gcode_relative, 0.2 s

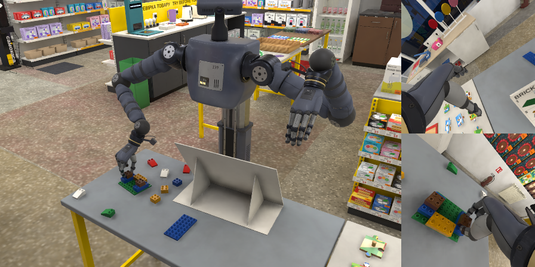R 401 -272 44, 3 -6 -100, 99 -16 4, 14, tips 17 26 124, 17 66 125, 7 45 63, -10 43 56, -22 42 51. L 377 478 443, 0 0 -100, -100 0 0, 96, tips 15 12 123, 21 -106 124, 4 -106 125, -13 -107 122, -28 -104 102. Base. Camera 1285 761 907, -73 -51 -45, -56 83 -2

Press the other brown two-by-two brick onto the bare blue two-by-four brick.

T1 G91 G1 X0.6 Y-0.2 Z14.5 A0.0 B0.0 C0.0 S0.0
T1 M100 (thumb) -1.6 -21.0 7.7
T1 M100 (index) -2.6 21.9 10.3
